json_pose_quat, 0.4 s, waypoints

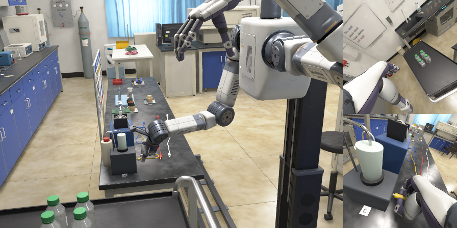R 530 -203 40, 34 -2 -94, -7 -100 0, 1, tips 17 35 106, 19 57 108, 6 45 63, -10 43 56, -22 42 51. L 380 434 605, 0 0 -100, -100 0 0, 96, tips 15 12 123, 21 -106 124, 4 -106 125, -13 -107 122, -28 -104 102. Base. Camera 555 1208 725, -11 -94 -32, -99 13 -3
{"right": {"position": [0.530, -0.203, 0.040], "rotation": [0.005, 0.985, -0.033, 0.171], "gripper": 0.001, "thumb": [0.017, 0.035, 0.106], "index": [0.019, 0.057, 0.108], "middle": [0.006, 0.045, 0.063], "ring": [-0.010, 0.043, 0.056], "little": [-0.022, 0.042, 0.051]}, "left": {"position": [0.380, 0.434, 0.605], "rotation": [0.001, -0.707, 0.707, 0.000], "gripper": 0.096, "thumb": [0.015, 0.012, 0.123], "index": [0.021, -0.106, 0.124], "middle": [0.004, -0.106, 0.125], "ring": [-0.013, -0.107, 0.122], "little": [-0.028, -0.104, 0.102]}, "base": [0.000, 0.000, 0.000]}

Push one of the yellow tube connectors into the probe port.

{"right": {"position": [0.534, -0.203, 0.041], "rotation": [0.006, 0.985, -0.037, 0.171], "gripper": 0.000, "thumb": [0.021, 0.056, 0.093], "index": [0.023, 0.036, 0.091], "middle": [0.006, 0.044, 0.064], "ring": [-0.010, 0.043, 0.057], "little": [-0.021, 0.041, 0.052]}, "left": {"position": [0.382, 0.434, 0.604], "rotation": [0.000, -0.707, 0.707, 0.000]}}
